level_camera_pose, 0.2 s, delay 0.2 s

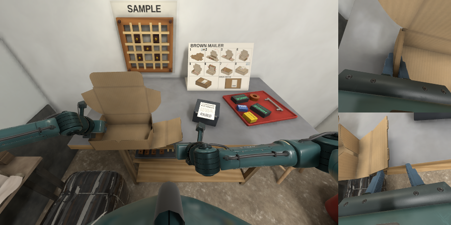R 59 468 314, -18 70 69, 98 13 12, 54. L -314 472 409, 0 80 59, 100 -1 0, 9. Base. Head 0 42. Camera 1350, 0 67 74, 100 0 0
R515617329482570569598513512054 L421618352500580559600499500009 B500500500 E500500

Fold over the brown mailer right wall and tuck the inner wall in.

R506605331463575555593531521054 L421618352500580560600501499000
